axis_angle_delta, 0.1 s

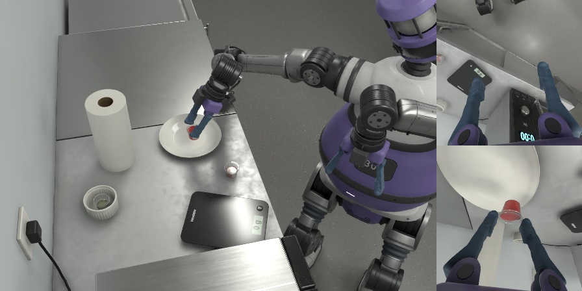R 374 -504 106, 39 -31 -87, 64 77 1, 44. L 445 -10 258, 0 0 -100, 0 100 0, 100. Camera 1167 77 1050, -59 -36 -72, -53 85 0

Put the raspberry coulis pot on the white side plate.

right position: -2.8 -3.2 -1.9; rotation: -0.06 0.11 -0.99 4.2; gripper: 4.3
left position: 0.0 0.0 0.0
